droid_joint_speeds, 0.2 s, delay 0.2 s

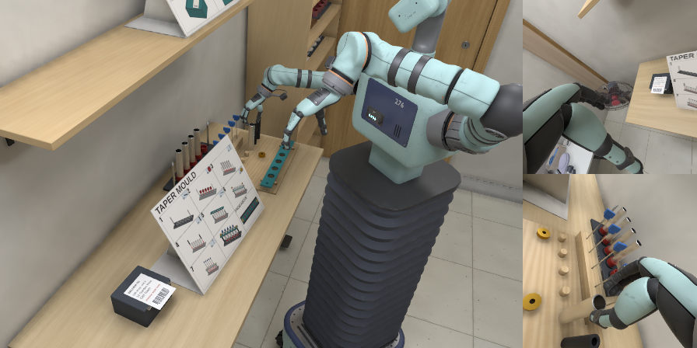R joints -42 35 43 109 92 -72 -12, 159 -574 142, 1 0 -100, 100 -7 1, 33, tips 12 17 105, 17 62 105, 4 62 105. L joints 123 64 -86 108 122 -95 100, 438 113 552, 0 0 -100, -100 0 0, 81, tips 13 10 103, 18 -89 104, 3 -90 105. Torso joints 430. Base. Camera 949 743 1067, -43 -67 -61, -86 51 5

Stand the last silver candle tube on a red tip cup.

[0.02, -0.02, -0.02, -0.03, -0.02, 0.01, -0.03, 0.59, 0.000, 0.000, 0.000, 0.000, 0.000, 0.000, 0.000, 0.000, 0.000, 0.00, 0.00, 0.00, 0.00, 0.00, 0.00, 0.00, 0.00, 0.000, 0.000, 0.000, 0.000, 0.000, 0.000, 0.000, 0.000, 0.000, 0.000, 0.000, 0.000, 0.00]
